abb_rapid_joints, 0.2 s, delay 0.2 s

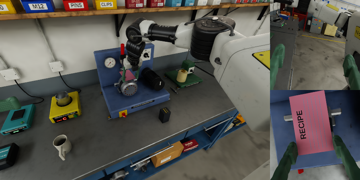R joints 117 21 -107 58 -68 3 -52, 770 -276 157, 36 0 -93, 0 -100 0, 75. L joints 54 53 -10 125 -56 45 -100, 377 158 391, -17 -98 -9, -98 16 8, 124. Torso joints 549. Camera 140 -35 589, 72 -31 -62, -40 -92 0
T_ROB_R: MoveAbsJ [117.2,21.2,-106.6,57.6,-68.0,2.6,-51.7], vmax, fine, tool0;
T_ROB_R: g_MoveTo 75.2;
T_ROB_L: MoveAbsJ [53.7,53.5,-10.4,124.6,-56.0,45.5,-100.3], vmax, fine, tool0;
T_ROB_L: g_MoveTo 124.0;
Set_torso [549.2];

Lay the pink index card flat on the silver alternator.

T_ROB_R: MoveAbsJ [115.7,21.4,-106.6,58.0,-66.7,1.5,-51.4], vmax, fine, tool0;
T_ROB_R: g_MoveTo 72.3;
